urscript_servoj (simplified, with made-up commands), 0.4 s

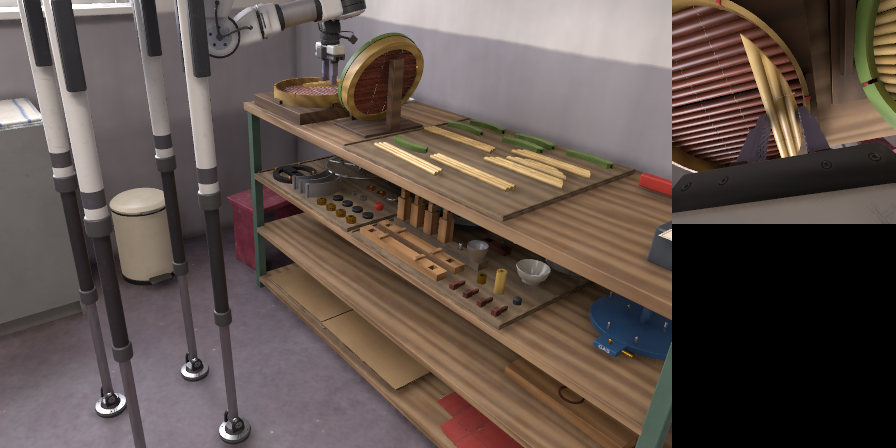R joints 19 103 -102 89 -76 78 68, 752 231 945, -1 0 -100, -2 -100 0, 38. Torso joints 678. Base. Camera -391 -1392 1365, 53 73 -44, 81 -58 2
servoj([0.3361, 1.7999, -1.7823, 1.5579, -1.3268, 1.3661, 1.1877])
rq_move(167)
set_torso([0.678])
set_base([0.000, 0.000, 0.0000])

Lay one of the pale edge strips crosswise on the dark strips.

servoj([0.3224, 1.7775, -1.8009, 1.5264, -1.3435, 1.3514, 1.1723])
rq_move(188)
set_base([0.000, 0.000, -0.0001])
